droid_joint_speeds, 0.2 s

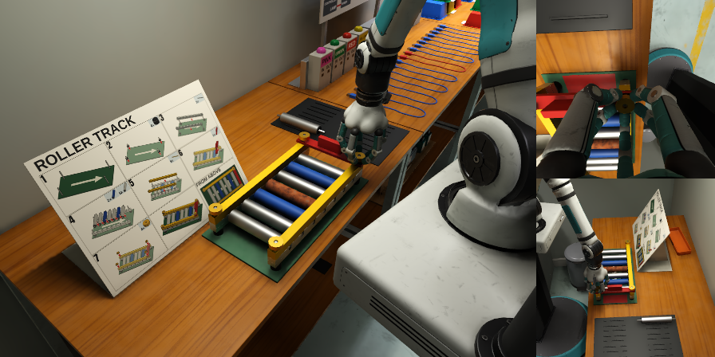R joints 28 26 126 0 28 -164, 424 -193 88, 0 0 -100, -71 70 0, 26, tips 0 -22 147, 21 -4 147, 12 16 147, -13 16 148, -21 -7 147. Torso joints 780. Base. Camera -41 501 662, 60 -50 -63, -65 -76 -1

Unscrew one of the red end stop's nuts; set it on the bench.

[0.00, -0.01, 0.01, -0.01, 0.01, -0.03, 0.83, 0.000, -0.006, -0.005, 0.005, -0.005, -0.001, 0.005, 0.004, -0.004, -0.006, 0.006, -0.002, -0.009, -0.001, -0.002, 0.000, 0.000, 0.000, 0.00]
